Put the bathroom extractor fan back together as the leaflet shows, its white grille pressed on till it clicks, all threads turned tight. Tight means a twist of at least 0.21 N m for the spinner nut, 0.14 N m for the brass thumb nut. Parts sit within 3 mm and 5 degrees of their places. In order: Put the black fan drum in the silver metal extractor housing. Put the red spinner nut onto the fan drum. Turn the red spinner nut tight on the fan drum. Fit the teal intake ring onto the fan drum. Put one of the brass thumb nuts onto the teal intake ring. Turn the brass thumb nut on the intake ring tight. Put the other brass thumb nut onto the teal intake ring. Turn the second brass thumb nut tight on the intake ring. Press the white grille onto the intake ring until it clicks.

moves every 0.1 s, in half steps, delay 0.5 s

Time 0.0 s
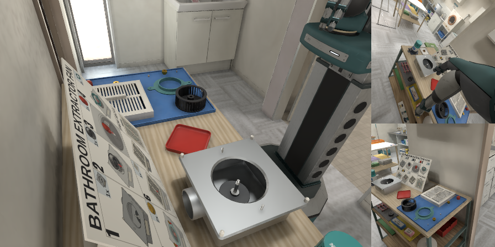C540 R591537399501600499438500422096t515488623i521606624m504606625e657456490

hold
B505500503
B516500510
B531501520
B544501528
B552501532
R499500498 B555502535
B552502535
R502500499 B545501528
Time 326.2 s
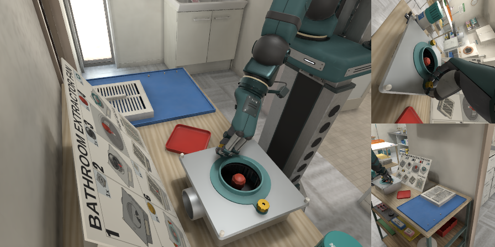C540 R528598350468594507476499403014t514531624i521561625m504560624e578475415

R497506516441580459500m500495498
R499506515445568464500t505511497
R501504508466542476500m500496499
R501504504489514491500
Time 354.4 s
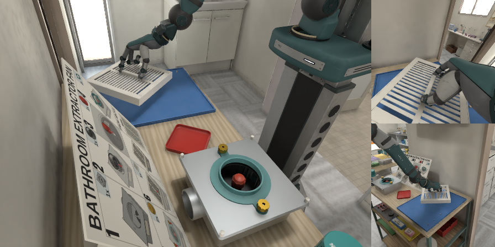C540 R462594433476586455411499546040t515512624i515591626m506544565e550481453

R559494414499480498500
R555500407499478498500
R553502403499476498500
R553502401500476500500
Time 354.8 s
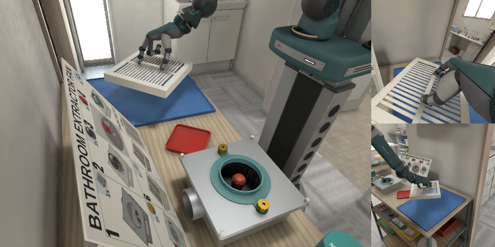C540 R480583426479586453408499539041t515512624i515591626m506545563e565468452

R553502401500476500500
R551502404500476500500
R553502403500476500500
R553504401497476499500
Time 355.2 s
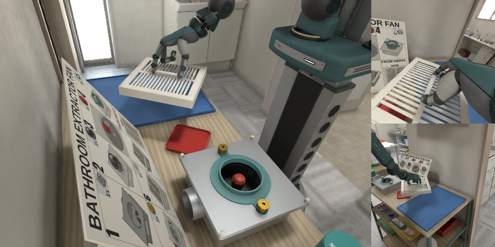C540 R493582409487586451403500525041t515512624i515591626m506545563e573465447

R553504401497476499500
R553502403500476500500
R553502403500476500500
R553502403497478499500
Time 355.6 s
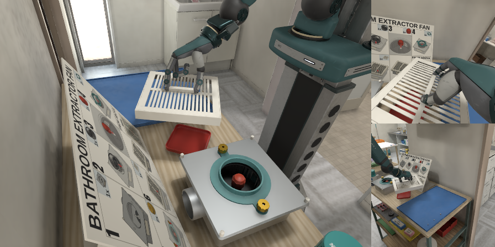C540 R504583389496586449400499507041t515512624i515591626m506545563e576465441

R553502403497478499500t503518498
R553502403498478501500
R552502406500480500500
R549502415500482500500
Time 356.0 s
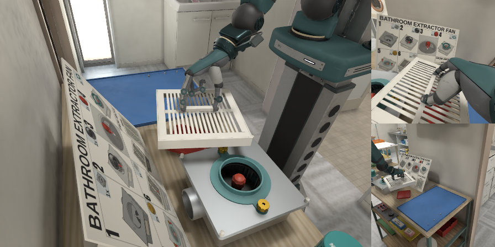C540 R515583369505586450401500489041t515512624i515591626m506545563e578466433

R542502426498486501500
R532500445498490501500
R521500463500492500500
R513500483
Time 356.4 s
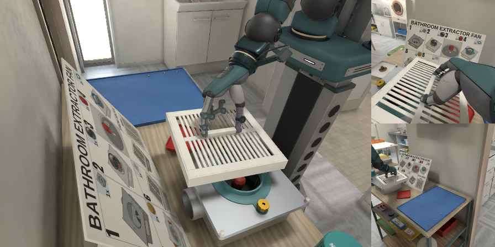C540 R527584348513586451404499474041t516512624i515591626m506545563e580469425

R506500494
hold
R500498500
hold
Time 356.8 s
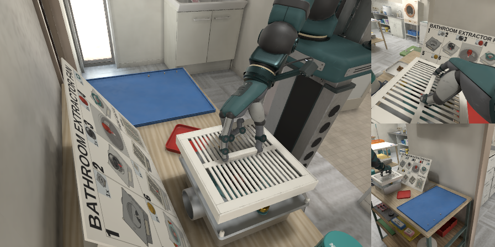C540 R534584334518586452407499464041t516512625i515591626m506545563e582472418

hold
R501516502
R499532503501502497500t500518498
R498532501
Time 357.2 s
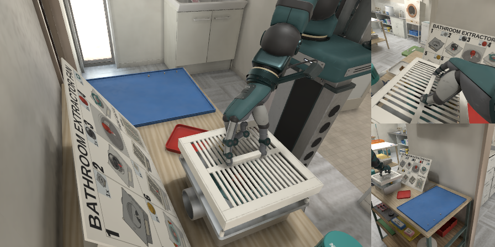C540 R535585333519586453407500463041t516512625i515591626m506545563e582472417

R500522500
R501516502
R501516502
R500510500
hold
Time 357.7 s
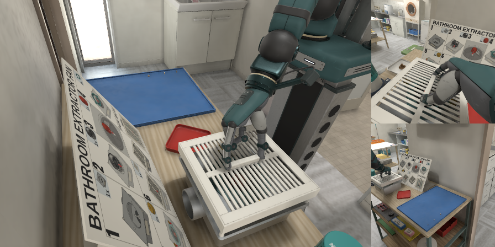C540 R535589333519586453407501464041t516512624i515591626m506545563e581474415

hold
R500510500
R501518497
R503524497
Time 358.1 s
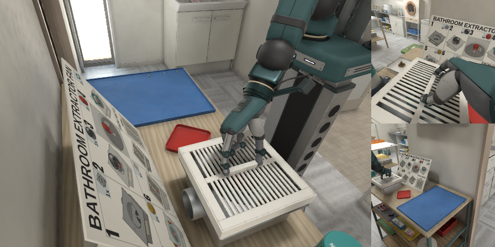C540 R535593333519586453407501464041t516512625i516591626m506545563e579476413

R502530495502498499500
hold
R501530496
hold
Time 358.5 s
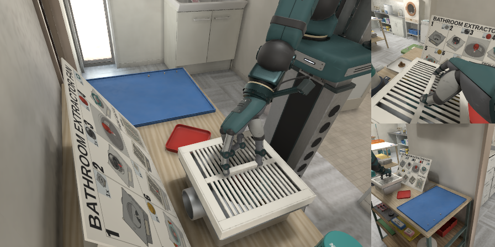C540 R535593333519586452407500464041t517512625i516591626m506545563e579477412

hold
R497520499
R498510501
R498500501
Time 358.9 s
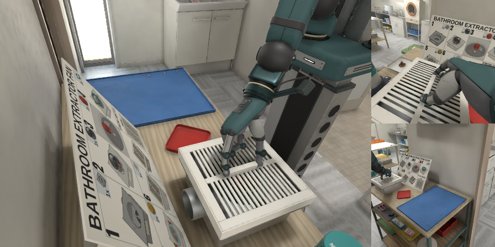C540 R536593333519586452407500463041t517513624i516592626m506545563e579477412

R499492503500500500500
R499492503
R499494503
hold
R499494503
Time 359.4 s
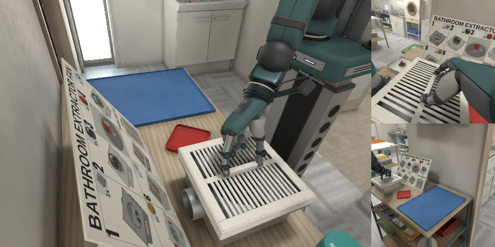C540 R536593333519586453407500463040t516513624i515592626m506545563e579477412

Rt500513499i500487501
Rt500505500i500496501
Rt500499500i500501500
Rt500497500i500503500
R503496501t500496500i500505500
Rt499483499i500511498m500499505
Rt499485500i500506499m500498507
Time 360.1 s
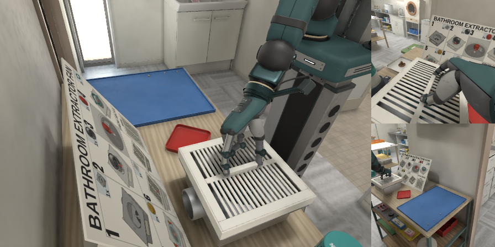C540 R535593333519586453407500463041t516512625i515592626m506545563e579476413

Ri499500500m500499507
R498498501t500498500i500497501m500500506
R498482501m500501504
R500462500
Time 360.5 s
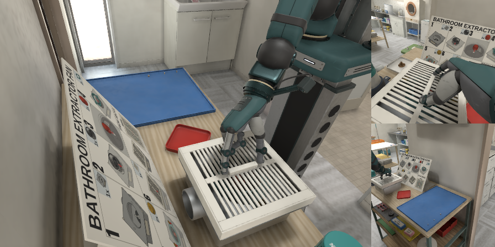C540 R535592334519586453407500463048t516507625i515597626m506545563e579476413

R504440505499498504500m500500501
R507428508499494509500m500500501
R512438517498488518500
R517454524496484525500
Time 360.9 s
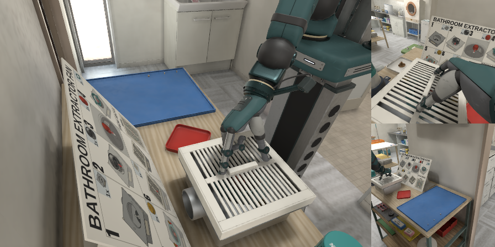C540 R535591333519586453407500463062t515494625i515600626m506543572e579476413

R519466525495484529500
R521470524493484530500
R521472524494484532500
R520472527496484531500
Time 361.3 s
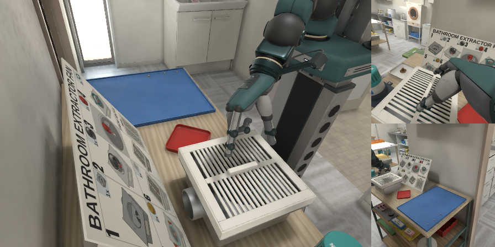C540 R536578335516587453408495460062t515494625i515599626m506543574e584469420

R520474527498486530500
R519474525497488528500
R517478519496490525500
R514484516497492522500
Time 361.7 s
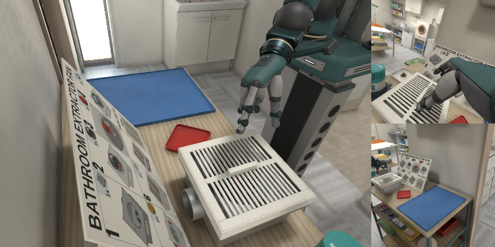C540 R540570341503587450418474450062t515495625i515599626m506544574e589464427

R510488511499494515500
R506494506499496509500
R503498503
hold
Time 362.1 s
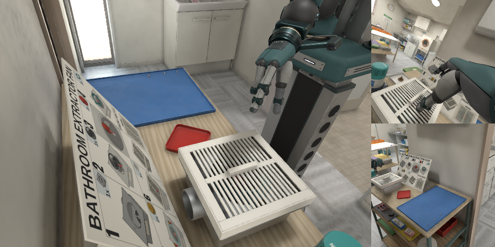C540 R543564346488584448431455443062t515495625i515599626m506544574e593461433

hold
hold
hold
R499498498
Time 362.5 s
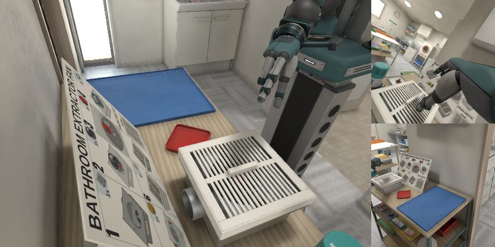C540 R545562349481582446439447441062t515494625i515599626m506544574e595460435

hold
hold
hold
hold
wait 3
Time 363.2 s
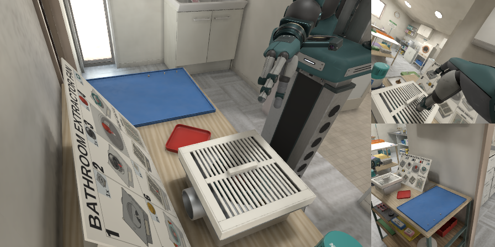C540 R545562348482582446439447441062t515495625i515599626m506544574e595460435

hold
hold
hold
hold
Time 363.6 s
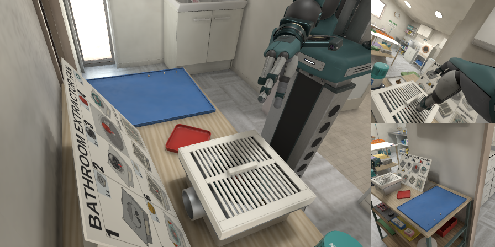C540 R545562348482582446439447441062t515495625i515599626m506544574e595460435

hold
hold
hold
hold
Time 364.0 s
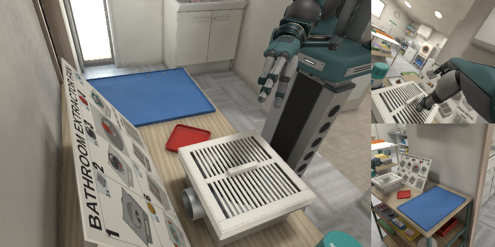C540 R545562348482582446439447441062t515495625i515599626m506544574e595460435

done
